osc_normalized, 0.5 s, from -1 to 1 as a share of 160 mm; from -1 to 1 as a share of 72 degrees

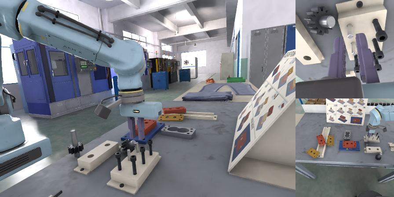R 158 -563 72, -1 0 -100, 1 -100 0, 15. Camera -171 -785 237, 87 46 -18, 45 -89 -8

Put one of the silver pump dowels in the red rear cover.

[-0.033, -0.002, -0.113, 0.000, -0.007, 0.000, 0.60]
